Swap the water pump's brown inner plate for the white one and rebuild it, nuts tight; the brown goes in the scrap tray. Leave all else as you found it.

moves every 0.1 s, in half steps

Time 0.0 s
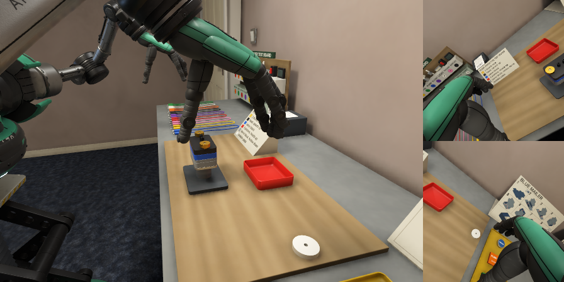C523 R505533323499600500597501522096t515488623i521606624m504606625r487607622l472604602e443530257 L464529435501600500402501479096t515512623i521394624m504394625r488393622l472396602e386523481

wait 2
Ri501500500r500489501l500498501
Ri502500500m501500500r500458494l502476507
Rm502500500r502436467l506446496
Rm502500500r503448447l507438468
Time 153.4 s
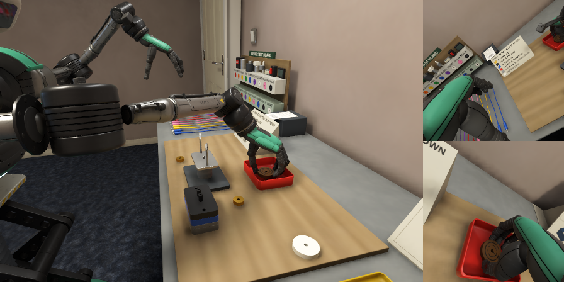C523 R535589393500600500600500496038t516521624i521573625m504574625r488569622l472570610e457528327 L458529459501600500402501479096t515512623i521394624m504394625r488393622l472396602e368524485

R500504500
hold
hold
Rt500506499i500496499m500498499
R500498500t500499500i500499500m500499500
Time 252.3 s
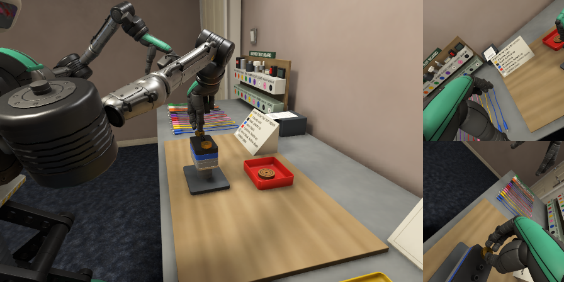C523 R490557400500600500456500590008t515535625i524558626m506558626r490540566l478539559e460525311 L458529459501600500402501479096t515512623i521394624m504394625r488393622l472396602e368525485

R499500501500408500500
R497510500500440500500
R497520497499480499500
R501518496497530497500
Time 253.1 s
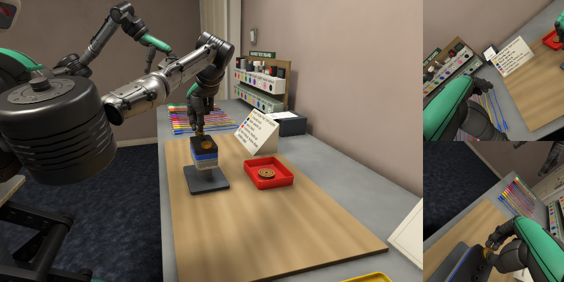C523 R489558400501600499473501596006t514538624i524558626m506560626r490540566l478539559e461525306 L458529459501600500402501479096t515512623i521394624m504394625r488393622l472396602e368525485

R500516500501608501500t502497501m500497498e496474428
R500516500501604501500m500496498e494462456
R500516500503602500500m500495498
R500516500503602500500t503496502e497478503
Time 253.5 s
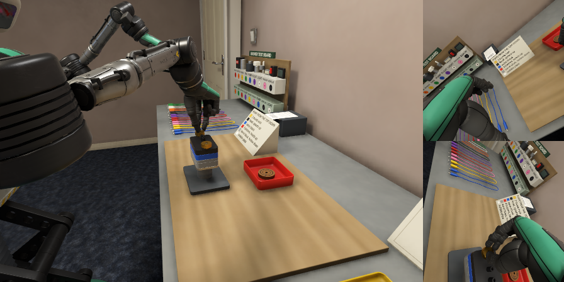C523 R490558400500600499546501589006t514538624i524558626m506561626r490540566l478539559e460517297 L458529459501600500402501479096t515512623i521394624m504394625r488393622l472396602e368525485

R500516500501608501500t503495502m500494498e499484530
R500516500501614501500
R499516501500616500500t502494502m500493497
R499516501499616499500t502493502m499492497
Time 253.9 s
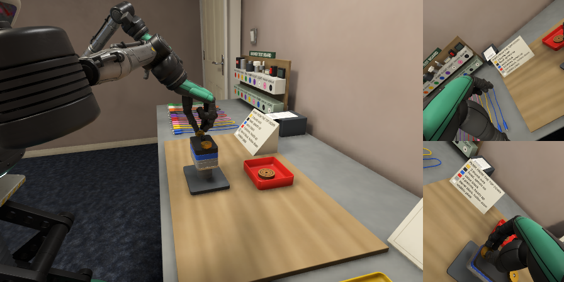C523 R490558400499600501592501540006t515538624i524558626m507561626r490540566l478539559e459513307 L458529459501600500402501479096t515512623i521394624m504394625r488393622l472396602e368525485

R499516501499616499500m499492496e482482604
R499516501499618499500m499492496e474490610
R497516500499618499500t501492502m499491496e468506613
R496516502499612499500e462518607
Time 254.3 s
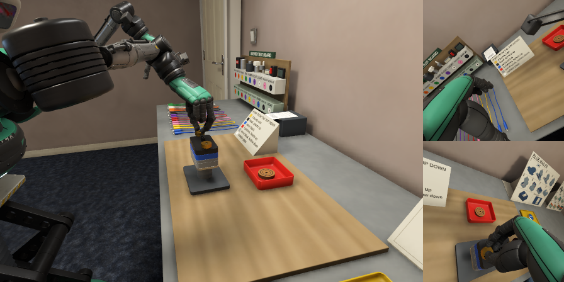C523 R491558400499600501586501449006t516538624i524558626m506560626r490540566l478539559e454511328 L458529459501600500402501479096t515512623i521394624m504394625r488393622l472396602e368525485

R497506503499574499500t500492502
R500494503499530499500t500491502m500491496
R500492503
Rt499498500m500495497
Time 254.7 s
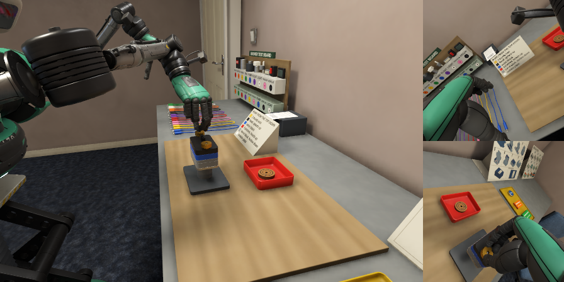C523 R491558400499600500565501424010t516530626i524558626m506552623r490540566l478539559e450512338 L459529459500600500402500479096t515512623i521394624m504394625r488393622l472396602e368525485

Rt499504499m500504502
Rt499506498m500506503
Rm500505503
Rm500503501
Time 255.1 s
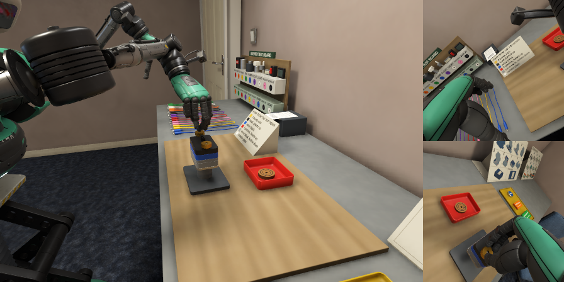C523 R491557400500600500565500424007t515535624i524558626m506556625r490540566l478539559e450512338 L458529459501600500402501479096t515512623i521394624m504394625r488393622l472396602e368525485

hold
R501500499
hold
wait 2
R500500500500454500500
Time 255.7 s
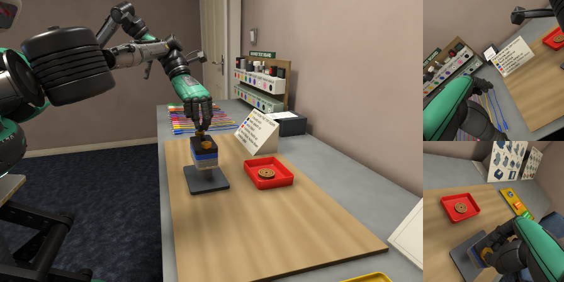C523 R491557400500600500565500424007t515536624i524558626m506558625r490540566l478539559e450512338 L458529459501600500402501479096t515512623i521394624m504394625r488393622l472396602e368525485

R499498501500408500500
R499496499499388499500e533482391
R499498499500386500500
R499500499500384500500
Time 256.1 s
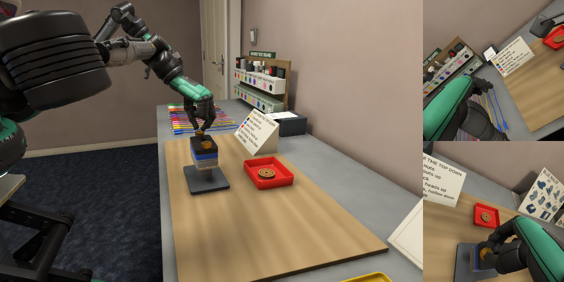C523 R491557400500600500597500476007t515536624i524558626m506558625r490540566l478539559e457509318 L458529459501600500402501479096t515512623i521394624m504394625r488393622l472396602e368525485

R499502499500384500500e517518398
R500500500500384500500
R500500500500386500500e506534429
R500500500501390501500
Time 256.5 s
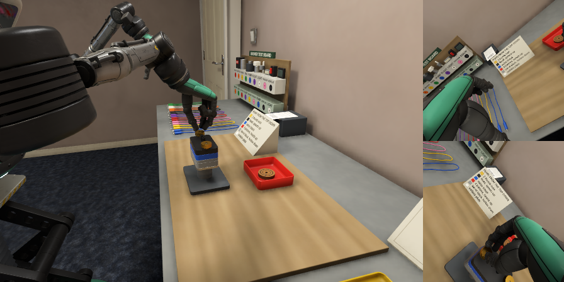C523 R490557400500600499576501565007t515536624i524558626m506558625r490540566l478539559e459514300 L458529459501600500402501479096t515512623i521394624m504394625r488393622l472396602e368525485

R499500499501394501500
R501500499501396501500
R500500500501396501500
R500502500500392503500e504532554
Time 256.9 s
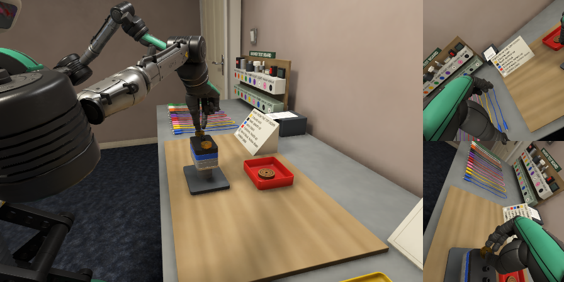C523 R490557400500600499511501599007t515536624i524558626m506558625r490540566l478539559e460523299 L458529459501600500402501479096t515512623i521394624m504394625r488393622l472396602e368525485

R499502499500388500500
R497500500500390500500
R497498500500400500500
R497502500500414500500
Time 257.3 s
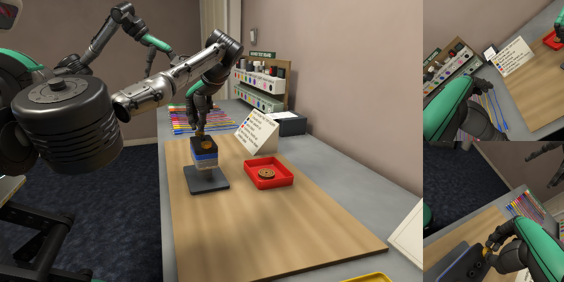C523 R490557400500600500445500584007t515536624i524558626m506558625r490540566l478539559e459525318 L459529459501600500402501479096t515512623i521394624m504394625r488393622l472396602e368525485

R497510500500446500500
R499520499499486499500
R501518496497536497500e518510443
R503516497497574500500
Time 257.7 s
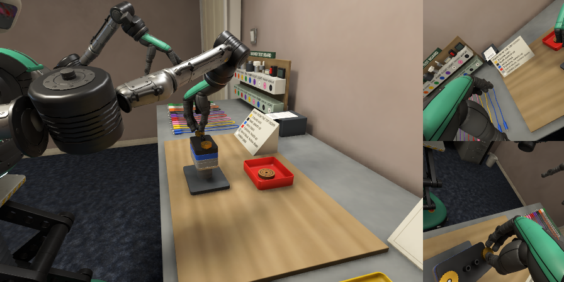C523 R489558400501600500429500570007t514536624i524558626m506558625r490540566l478539559e458525323 L458529459501600500402501479096t515512623i521394624m504394625r488393622l472396602e368525485

R504516498499598501500t501500501
R504516498500610500500t502499501
R501516499500612500500
R501516499501608501500e496472428
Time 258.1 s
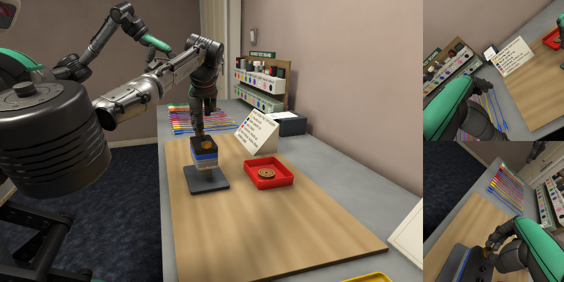C523 R489558400501600499494501600006t514538624i524558626m506559625r490540566l478539559e461525302 L458529459501600500402501479096t515512623i521394624m504394625r488393622l472396602e368525485

R501516499503604500500t501497501e494458456
R501516499501602501500t502497502m500498501e495466482
R500518500501602501500t501496502e499484507
R501518501501608501500t502495502e501486534
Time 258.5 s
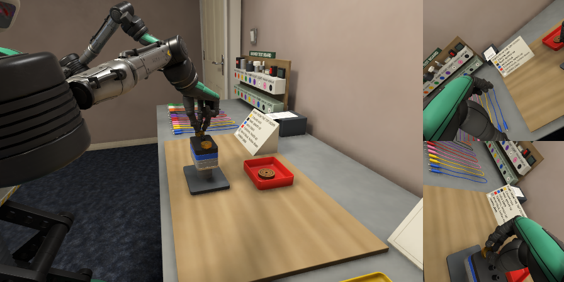C523 R490558400500600500562500578005t515538624i524558626m506558626r490540566l478539559e460518298 L458529459501600500402501479096t515512623i521394624m504394625r488393622l472396602e368525485

R500518500500614500500e499478559
R500518500500618500500m501499500e495480578
R500518500500618500500t502494501e489478594
R500518500500618500500e482484604
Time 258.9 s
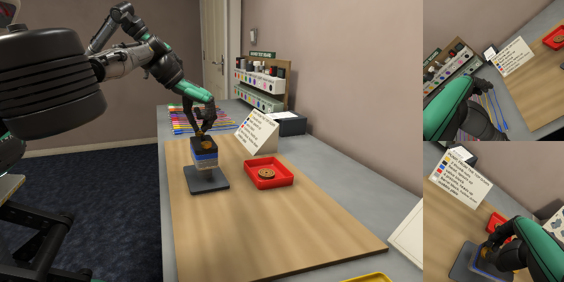C523 R490558400499600500598501518005t515538624i524558626m507557626r490540566l478539559e459512312 L458529459501600500402501479096t515512623i521394624m504394625r488393622l472396602e368525485

R499518501500616500500t502494501e476500610
R499516501500616500500t501493502e469512611
R499514501499610499500m499501500e462520604
R499504501499570499500e473512573
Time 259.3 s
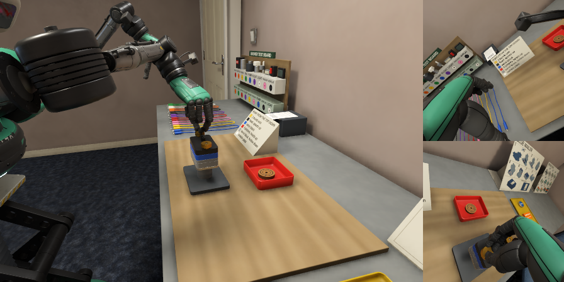C523 R491558400500600501574501432005t515537624i524558626m507557625r490540566l478539559e453513334 L458529459501600500402501479096t515512623i521394624m504394625r488393622l472396602e368525485

R501494501499520499500
R504490501500460497500t500498500
R503492500501414499500t499503498
R500496497501390499500t499504498e535486396
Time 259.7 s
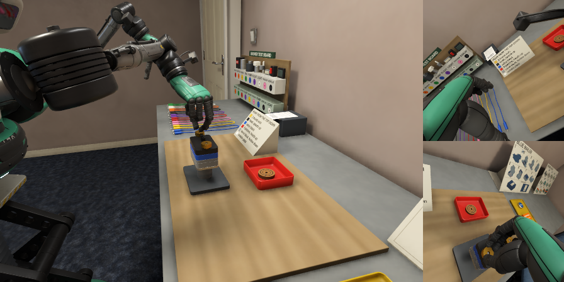C523 R491558401500600500580500440011t516531626i524558626m506558625r490540566l478539559e454512329 L459529460501600500402500479096t515512623i521394624m504394625r488393622l472396602e368525485

R499498499501384499500t499504499
R499500499499384499500
R500502500499384499500
R500500500500384500500
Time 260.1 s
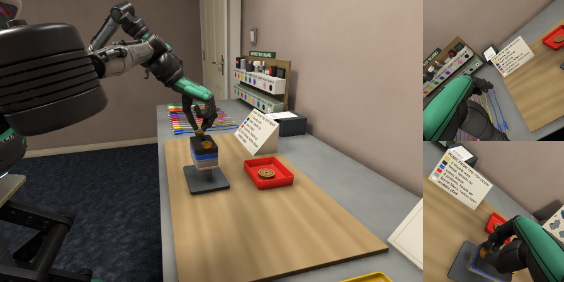C523 R490558400500600499596501528007t515536624i524558626m506558625r490540566l478539559e459513308 L458529459501600500402501479096t515512623i521394624m504394625r488393622l472396602e368525485

R499500499501386501500
R499500499501390501500
R500500500503394500500e502536474
R503500500501396501500
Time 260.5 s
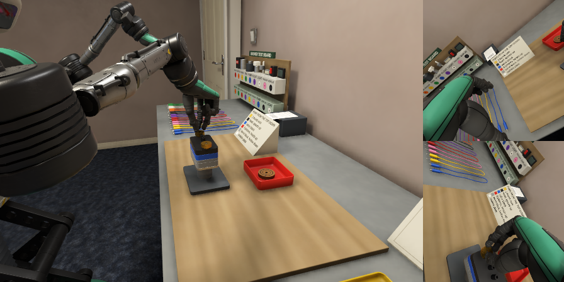C523 R490557400500600499546501589007t515536624i524558626m506558625r490540566l478539559e460521297 L458529459501600500402501479096t515512623i521394624m504394625r488393622l472396602e368525485

R500500500500394500500
R499502499500392500500
R499502499500388500500e501516578
R497500500501390501500
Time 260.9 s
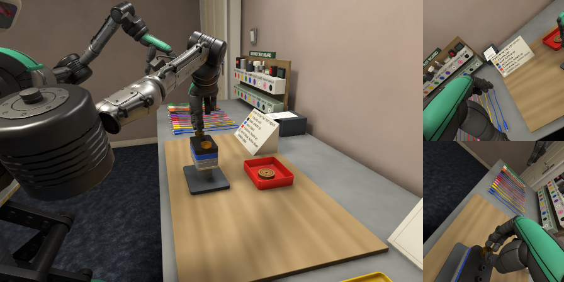C523 R490557400500600499471501596007t515536624i524558626m506558625r490540566l478539559e461527307 L458529459501600500402501479096t515512623i521394624m504394625r488393622l472396602e368525485

R499498501500398500500e484480614
R499500499500414500500
R499512499499448499500
R499520499499488499500
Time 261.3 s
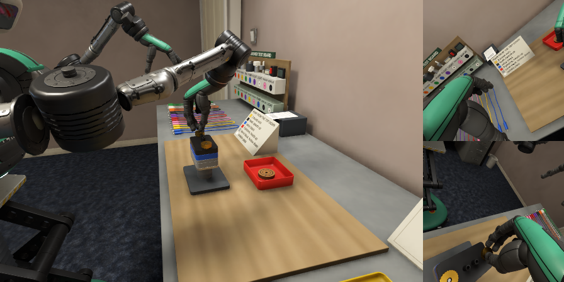C523 R490558400499600501423499563007t515536624i524558626m506558625r490540566l478539559e457524327 L458529459501600500402501479096t515512623i521394624m504394625r488393622l472396602e368525485

R501518499499540499500
R504518498499578499500e525526392
R504518498500600500500e519526381
R503516500501610501500e509514391
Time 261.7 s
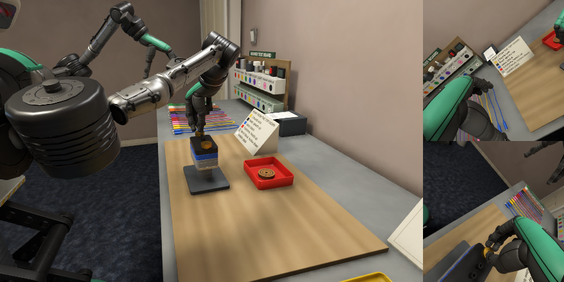C523 R489558400501600500457501590006t514537624i524558626m506558625r490540566l478539559e460527311 L458529459501600500402501479096t515512623i521394624m504394625r488393622l472396602e368525485

R503516500501614501500t501498501e501496408
R503516500501612501500t501497501e498478432
R503516500501608501500e496466458
R503516500501606501500e495454485
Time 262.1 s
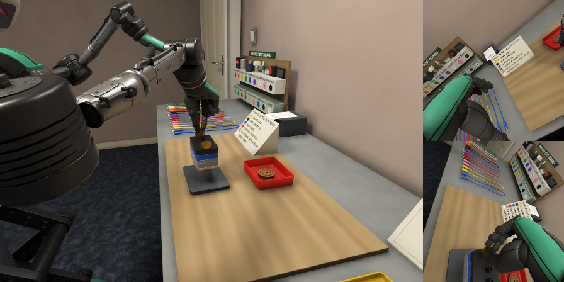C523 R489558400500600499525501597006t515538624i524558626m506559625r490540566l478539559e460522297 L458529459501600500402501479096t515512623i521394624m504394625r488393622l472396602e368525485

R501516499501608501500t501496501m500499500e495448511
R501516499500612500500
R500516500500616500500t501495501m500498500
R500516500501616499500t501495502
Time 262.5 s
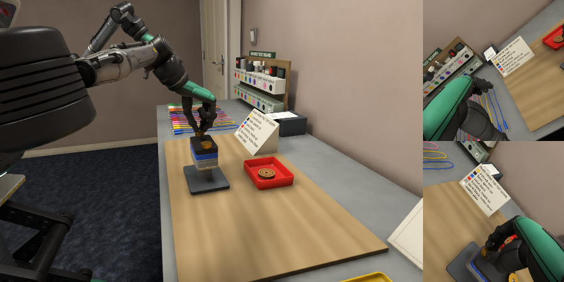C523 R490559400499600500591501542006t515538624i524558626m506558625r490540566l478539559e459513305 L458529459501600500402501479096t515512623i521394624m504394625r488393622l472396602e368525485

R500516500501616499500t501494502e487482595
R499516499500618500500
R499516499499618501500
R500516500499616501500
